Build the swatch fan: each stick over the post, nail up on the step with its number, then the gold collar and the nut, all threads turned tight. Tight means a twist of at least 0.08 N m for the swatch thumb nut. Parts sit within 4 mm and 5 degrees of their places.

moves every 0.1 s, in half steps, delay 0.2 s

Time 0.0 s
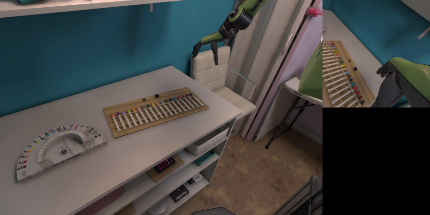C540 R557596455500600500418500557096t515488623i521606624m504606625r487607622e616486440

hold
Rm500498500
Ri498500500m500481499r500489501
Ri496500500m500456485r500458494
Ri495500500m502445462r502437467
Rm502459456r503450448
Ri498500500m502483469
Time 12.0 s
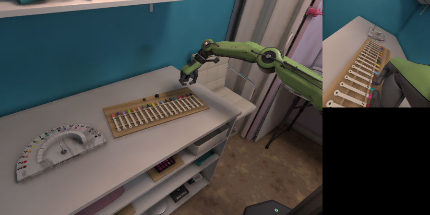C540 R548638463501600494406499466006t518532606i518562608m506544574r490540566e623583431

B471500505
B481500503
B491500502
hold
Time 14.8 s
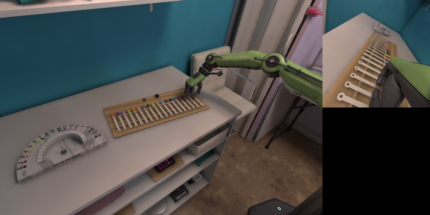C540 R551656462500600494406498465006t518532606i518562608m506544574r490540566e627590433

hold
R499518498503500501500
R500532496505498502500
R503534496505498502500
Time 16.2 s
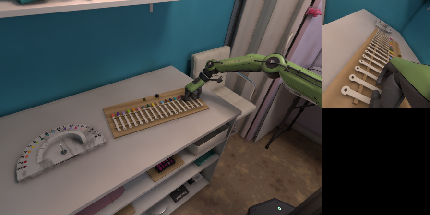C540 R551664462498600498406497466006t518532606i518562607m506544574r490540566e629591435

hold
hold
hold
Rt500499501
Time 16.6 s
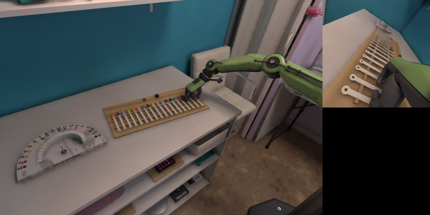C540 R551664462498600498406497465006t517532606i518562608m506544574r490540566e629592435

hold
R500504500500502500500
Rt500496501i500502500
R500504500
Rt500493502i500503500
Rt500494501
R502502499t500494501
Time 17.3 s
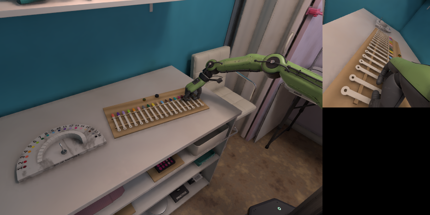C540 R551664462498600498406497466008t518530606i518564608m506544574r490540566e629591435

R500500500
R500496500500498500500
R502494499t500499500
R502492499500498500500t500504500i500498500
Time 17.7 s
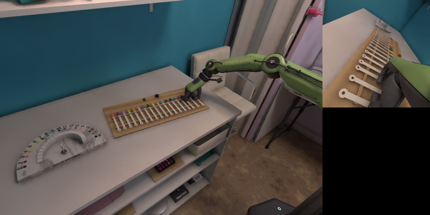C540 R551664462498600498406498466014t518525606i518566608m506544574r490540566e629591434

Rt500505500
Rt500505500i500497500
Rt500504500
hold
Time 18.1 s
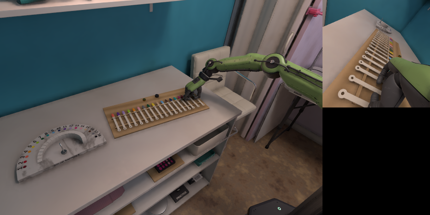C540 R551662462499600498406498465012t518527607i518564608m506544574r490540566e629591434

Rt500503498i501495498m500500499r500500499
Rt500501500i500499500m500500499r500499500
Rt500503498i500496498r500500499
Rt500499501i499502501m500500501r500500501
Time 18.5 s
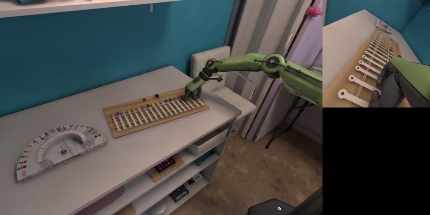C540 R551662462499600498406498465005t518532606i518561607m506544574r490540566e629591434

R502502499m500500501
R502510499
R502512499501502502500
hold
hold
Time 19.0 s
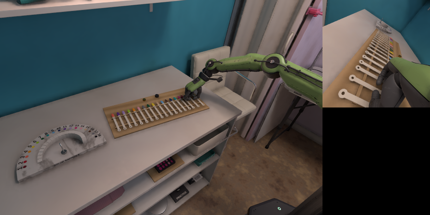C540 R552664462498600498406498465006t518532607i518562608m506544574r490540566e629592435

hold
hold
hold
hold
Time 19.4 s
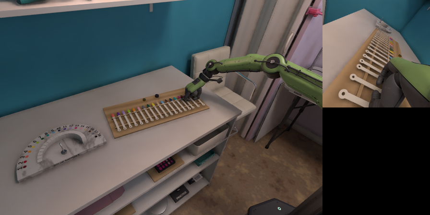C540 R552664462498600498406497465006t518532606i518562608m506544574r490540566e629592435

hold
Rt500501499
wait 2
Rt500501500i500499500
Rt500504500i501495500
Rt500504501
Ri501495500
Rt500502500i500495500
Ri500495500
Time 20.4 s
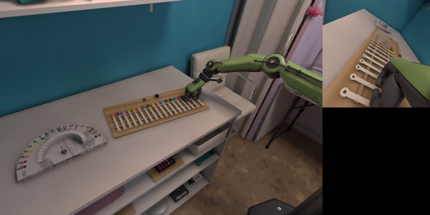C540 R551664462498600498406497465000t518536607i519558608m506544574r490540566e629592435

Rt500498499i500499499r500500499
Rm500500498r500500498
Rt500501499i500498498m500500497r500500497
Ri500498500
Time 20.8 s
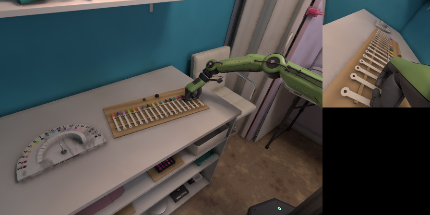C540 R551664462498600498406497465000t518535606i519556607m506543574r490540566e629592435

Rm500500498r500501498
hold
hold
R500498500
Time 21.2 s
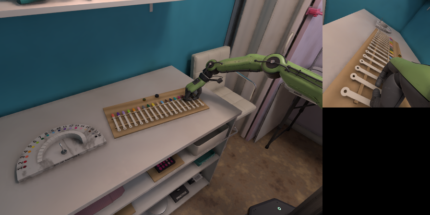C540 R551664462498600498406497465000t517535606i519556608m506544571r490541563e629592435

R500494500499498498500
R500488500
R500480500499496498500
R499474498497496499500
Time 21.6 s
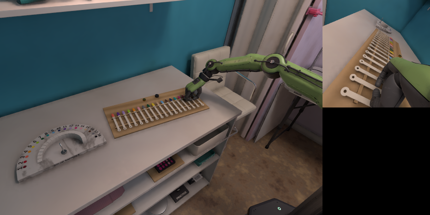C540 R552663462498600497406498465000t517535606i519556608m506544571r490541563e629591435

R499470498497496499500
R500476500
R500488500500498500500
hold
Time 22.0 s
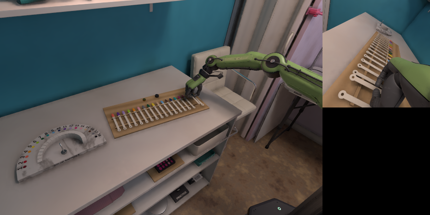C540 R551657462499600496407498462000t517535606i519556608m506544571r490541563e628590434

hold
R500500496500498500500
R499496480502484499500
R501490464504470498500
R500488458504464498500
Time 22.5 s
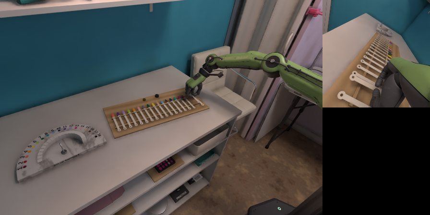C540 R551657461499600496408498460000t517535606i519556608m506544571r490541563e627590433

R501488455504464498500
R502488457504464498500
R502488457504462500500
R502488457504462500500
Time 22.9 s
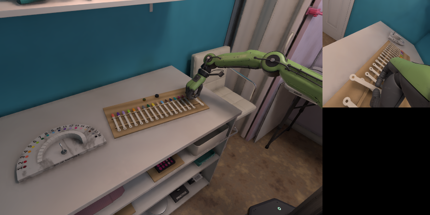C540 R552655454501600499420500441000t517535606i519556608m506544571r490541563e625588432

R502488457504464500500
R502488457504464498500
R502488457502464499500
R502488457502464499500
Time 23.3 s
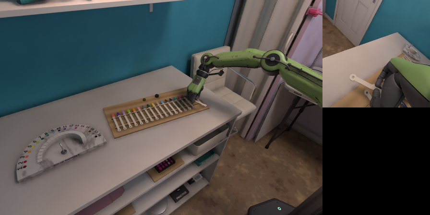C540 R552652444500600503441503419000t517535606i519556608m506544571r490541563e621584428

R502488457502464499500
R502490457502462499500
R502490457502462499500e481486478
R501488460502464499500
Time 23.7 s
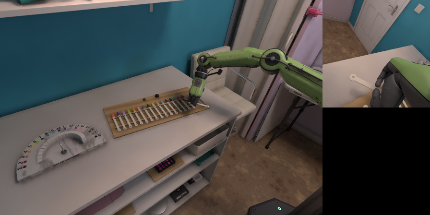C540 R552650435500600505465505406000t517535606i519556608m506544571r490541563e617582424

R502486459503464501500
R502490459502464499500
R501490460502464499500
R498490459502464499500
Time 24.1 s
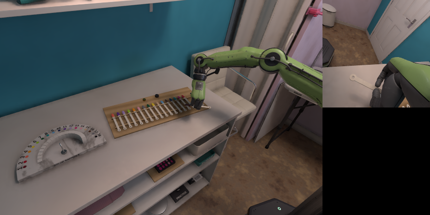C540 R552648427498600507488506401000t517535606i519556608m506544571r490541563e614579420

R500488458500462500500
R500488458500462500500
R498490459500464500500
R498490459500464500500
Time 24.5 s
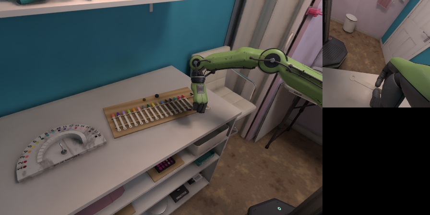C540 R552645417496600507519508402000t517535606i519556608m506544571r490541563e609576412

R499490461499466498500
R499494476499478498500
R500498491
hold
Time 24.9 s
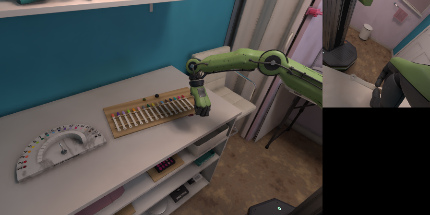C540 R552644410495600506541508409000t517535606i519556608m506544571r490541563e606575407

hold
B501500500
B506500500
R499500498500500500500 B513500500
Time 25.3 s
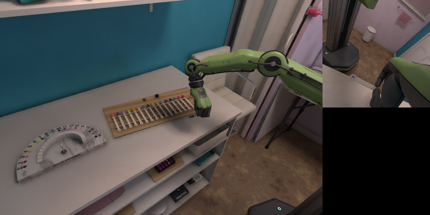C540 R552643409495600506544507411000t517535606i519556608m506544571r490541563e605575406

B520500500
B527500500
B533500501
B539500501
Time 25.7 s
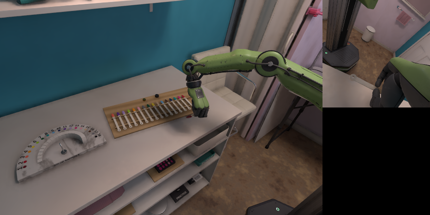C540 R546643407495600506544508411000t517535606i519556608m506544571r490541563e598575404

B545500500
B551500500
B556500500
B560500500
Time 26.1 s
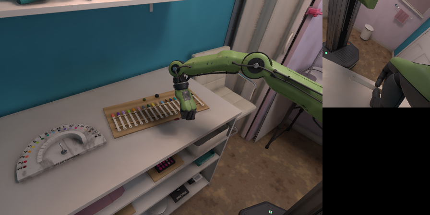C540 R532643403495600506544508411000t517535606i519556608m506544571r490541563e585575400

B563500499
B566500499
B570500499
B572500499
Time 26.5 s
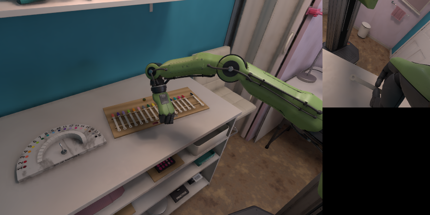C540 R505643394495600506544508411000t517535606i519556608m506544571r490541563e555575390

B574500499
R500500500 B575500499
B574500499
B574500499
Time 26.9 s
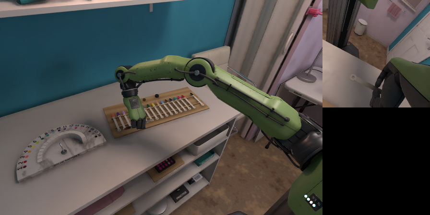C540 R476643385495600506544508410000t517535606i519556608m506544571r490541563e525575381

B573500499
B571500499
B568500499
B566500499
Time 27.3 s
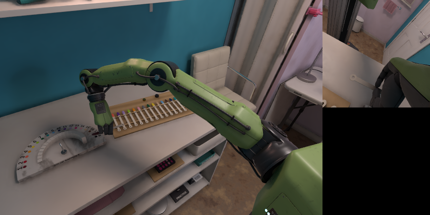C540 R446643376495600506544508410000t517535606i519556608m506544571r490541563e495575372

B562500499
B558500500
B553500500
B549500500
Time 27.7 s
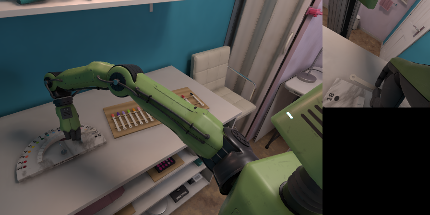C540 R419644368495600506543508410000t517535606i519556608m506544571r490541563e470575364

B543500499
B537500499
B530500499
B524500500
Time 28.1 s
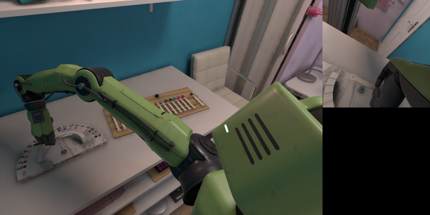C540 R400644362495600506543508410000t517535606i519556608m506544571r490541563e452575359

B518500500
B511500500
hold
hold
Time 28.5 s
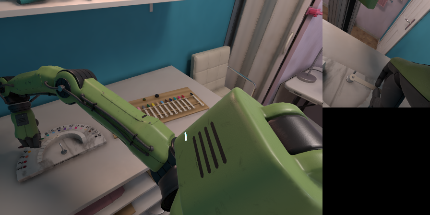C540 R391644360495600506543508410000t517535606i519556608m506544571r490541563e444575356

R506500499
R518508487493500495500
R531514476489502490500
R526514481490502494500
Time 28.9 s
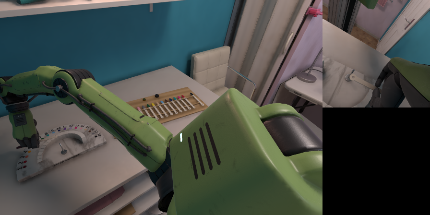C540 R392644359495600505543507410000t517535606i519556608m506544571r490541563e445575357

R514510489
R505508493
R502506495
R503506496
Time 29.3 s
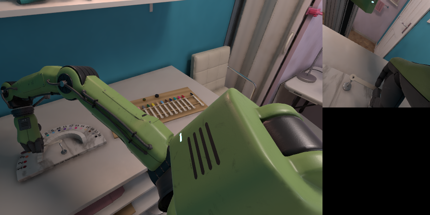C540 R397647356499600500543500410000t517535606i519556608m506544571r490541563e447574359

R504506498
R502506499
R502506499
R500506500
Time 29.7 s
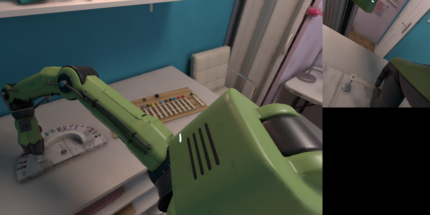C540 R397648355500600500543500410000t517535606i519556608m506544571r490541563e447574359

R500506500
hold
hold
hold
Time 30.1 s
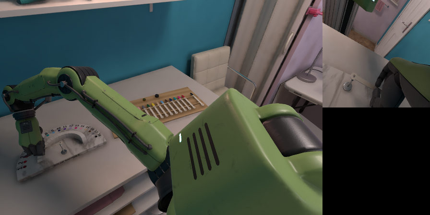C540 R397649355499600500543500410000t517535606i519555608m506544571r490541563e447574359

hold
R498500496
R496502495503500501500
hold
R497502499
R499502498501498502500
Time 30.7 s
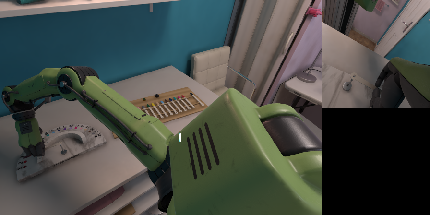C540 R396650355499600501543501410000t517535606i519555608m506544571r490541563e446574358

R499502498
R499502498
R500502500
R500502500
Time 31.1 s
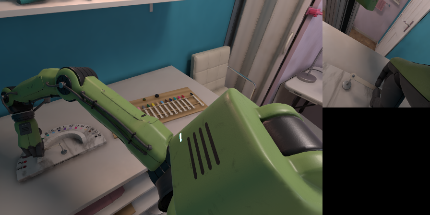C540 R396650355498600501543502410000t517535606i519555608m506544571r490541563e446574358

hold
hold
hold
hold
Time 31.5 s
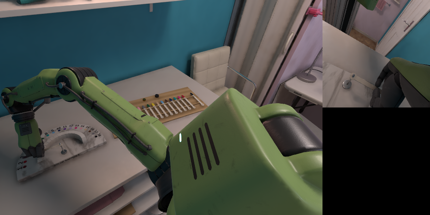C540 R396650355498600501543502410000t517535606i519555608m506544571r490541563e446575358

hold
R501500497
hold
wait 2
R501502497500492500500
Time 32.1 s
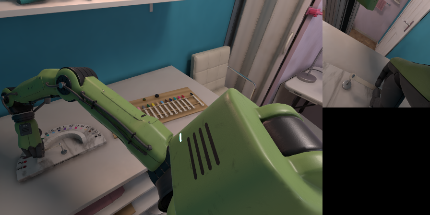C540 R396650354498600501543502410000t517535606i519555608m506544571r490541563e446574358

R501506497500486500500
R502512499500498500500
R502516504500512500500
R502520504503512501500
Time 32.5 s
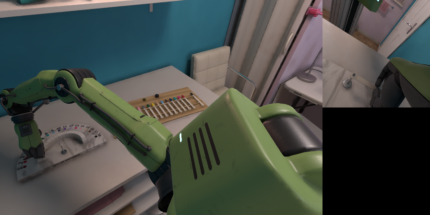C540 R396652354498600501547502412000t517535606i519555608m506544571r490541563e445575357

R501526502
R500528500503498501500t500501500i500499499
R500528500503496501500t500504501i500496500m500500504r500499503
R500522500503496501500
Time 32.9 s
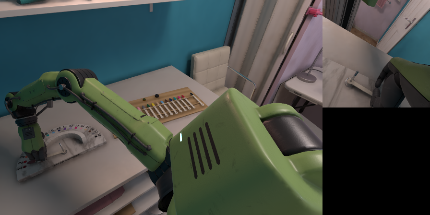C540 R397656355498600503543504410000t518536606i519555608m506543571r490541563e446576359

R500516500503498501500t500504501
R499508498t500504500r500500501
Rt500501499i500498499m500500499
Rm500500498r500500499
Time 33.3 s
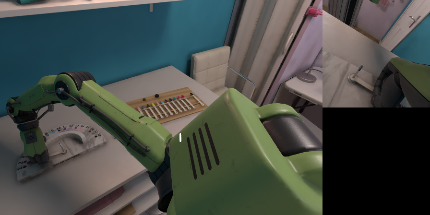C540 R397660355497600505545506411000t518540606i519552608m506543574r490540565e444578358

Rm500500497r500500498
R500500500r500500497
Rm500500498
R500496500m500500499
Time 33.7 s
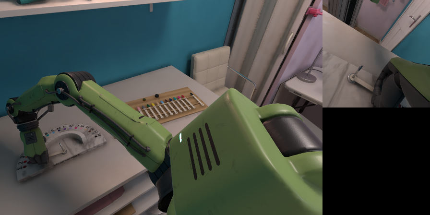C540 R397660355497600505545506411000t517540606i519552608m507543572r490540564e444578358

R500490500i500500499m500500501r500500501
R500486500499500498500t500493501i499509500m500500502r500500503
R500486500t500488499i498517500r500500503
R503490501497492499500t500487500m500500502
